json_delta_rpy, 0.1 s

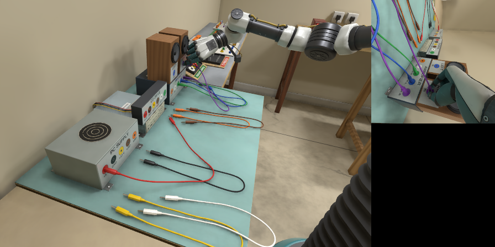R 552 -650 126, 72 -37 -59, 50 87 7, 0, tips 14 37 124, 17 56 126, 7 45 63, -10 43 56, -22 42 51. Base. Camera 677 229 464, -13 -80 -59, -99 11 6

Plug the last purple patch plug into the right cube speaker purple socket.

{"arm": {"position": {"x": 0.3, "y": -1.0, "z": -0.1}}}
